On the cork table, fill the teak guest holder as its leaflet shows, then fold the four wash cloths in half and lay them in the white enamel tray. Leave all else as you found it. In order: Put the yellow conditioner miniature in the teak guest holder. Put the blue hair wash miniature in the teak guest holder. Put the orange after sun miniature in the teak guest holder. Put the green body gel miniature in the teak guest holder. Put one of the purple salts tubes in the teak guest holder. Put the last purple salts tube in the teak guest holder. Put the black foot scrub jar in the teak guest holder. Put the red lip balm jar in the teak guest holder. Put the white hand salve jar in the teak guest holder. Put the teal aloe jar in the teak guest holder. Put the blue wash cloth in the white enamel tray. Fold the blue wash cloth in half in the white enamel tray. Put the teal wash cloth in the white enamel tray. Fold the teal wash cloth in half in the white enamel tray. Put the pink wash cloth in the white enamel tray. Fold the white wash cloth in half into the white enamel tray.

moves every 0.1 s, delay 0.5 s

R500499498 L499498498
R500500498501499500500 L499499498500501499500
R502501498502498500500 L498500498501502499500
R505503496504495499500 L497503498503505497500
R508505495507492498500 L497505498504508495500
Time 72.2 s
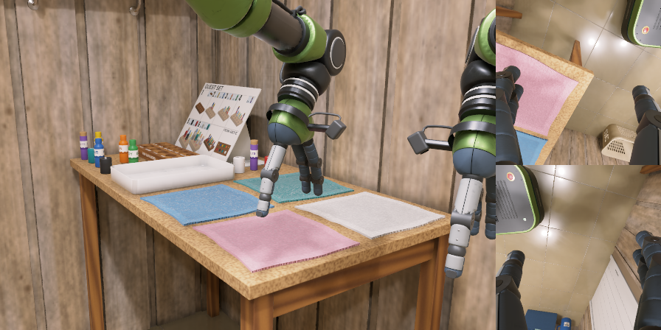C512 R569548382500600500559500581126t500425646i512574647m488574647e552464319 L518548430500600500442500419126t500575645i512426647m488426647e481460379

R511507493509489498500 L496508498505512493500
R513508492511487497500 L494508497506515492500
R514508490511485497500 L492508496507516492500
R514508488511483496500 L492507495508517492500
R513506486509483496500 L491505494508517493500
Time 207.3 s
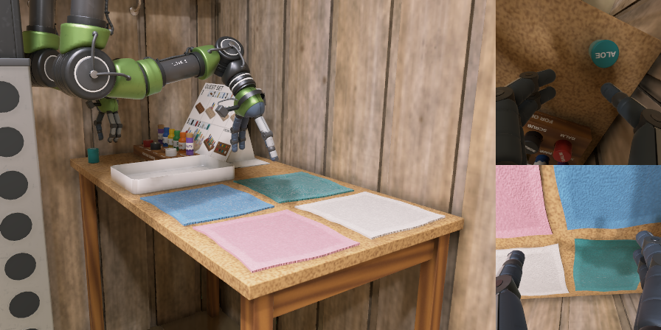C512 R504549530514598510441500581126t500425646i512574647m488574647e418503485 L371564654495600492421501561053t500536645i512466646m488466647e359502567

hold
hold
hold
L499502499
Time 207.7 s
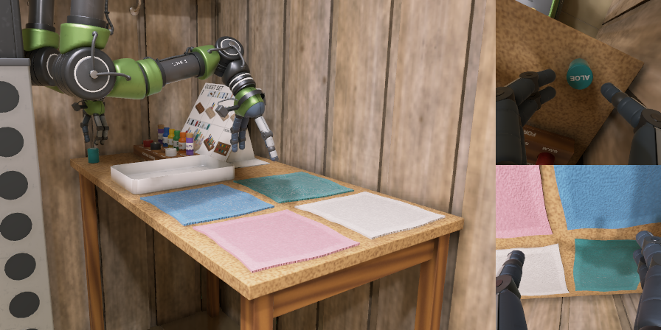C512 R504549530514598510441500581126t500425646i512574647m488574647e418503485 L362565653495600493420500560053t500536645i512466646m488466647e361501562

L499505500t500499500m500501500
L499510500t500496500i500503500m500504500
L499514500t500498500i500502500m500502500
L499516500501500499500t500496500i500503500m500504500
L500515500t500500501i500501500m500500499
L500512500t500501500
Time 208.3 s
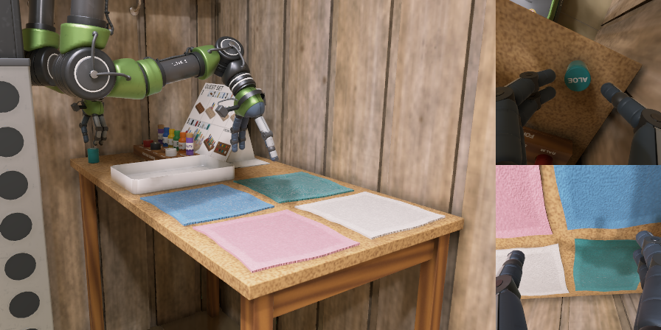C512 R504549530514598510441500581126t500425646i512574647m488574647e418503485 L361566653494600493420500559053t500536645i512466646m488466647e361501562

L500508499t500501500m500499500
hold
hold
L499500500
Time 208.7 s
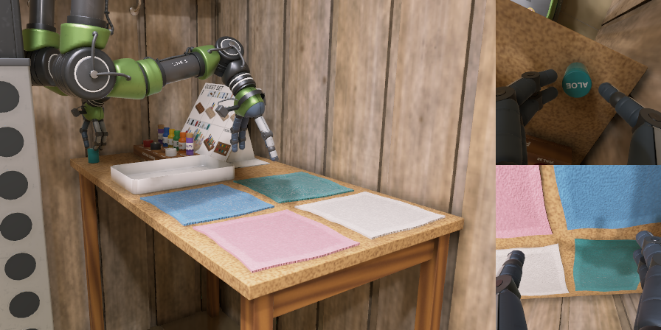C512 R504549530514598510441500581126t500425646i512574647m488574647e418503485 L361571653495600493420500559047t500533645i512468646m488469647e361501563

Lt500495500i500505500m500505500
hold
Lt500495500m500505500
Lt500495500i500505500m500505500
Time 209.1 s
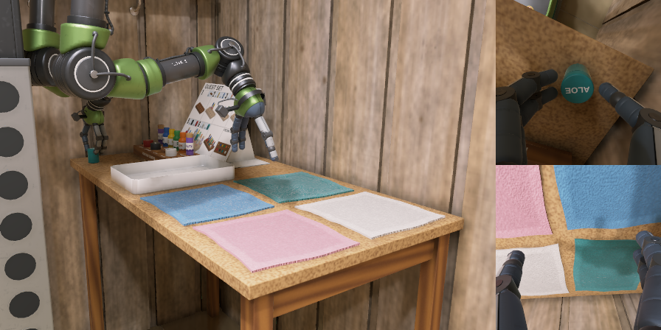C512 R504549530514598510441500581126t500425646i512574647m488574647e418503485 L361574653495600494420500559048t500533646i512468646m488468646e361502563

Lt500495500i500505500m500505500
Lt500495500m500505500
Lt500495500i500505500m500505500
Lt500499500i500501500m500501500
Lt500494498i500504499m500504499
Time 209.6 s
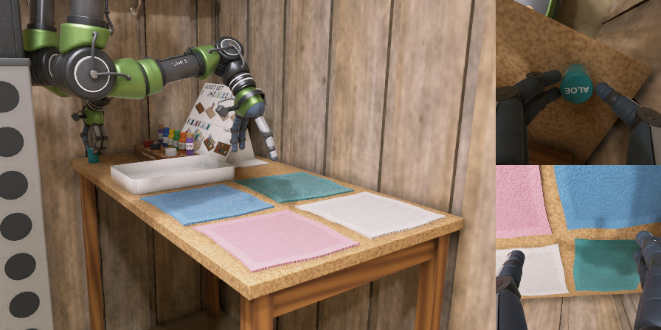C512 R504549530514598510441500581126t500425646i512574647m488574647e418503485 L361574653495600494420500559039t500528646i512472646m488473647e361502563

Lt500489496i500507498m500508497
Lt500486495i500510497m500510497
Lm500510497
Li500511497m500511497
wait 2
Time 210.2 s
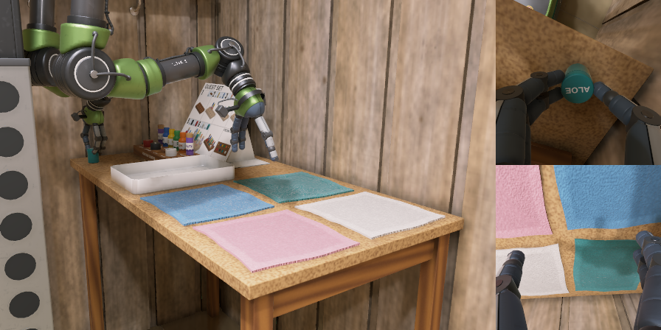C512 R504549530514598510441500581126t500425646i512574647m488574647e418503485 L361574653495600494420500559032t500525646i512476647m488476647e361502563

L501495500
L502489500
L506480501
L511472501
L522469501500503500500
L532472499499505500500
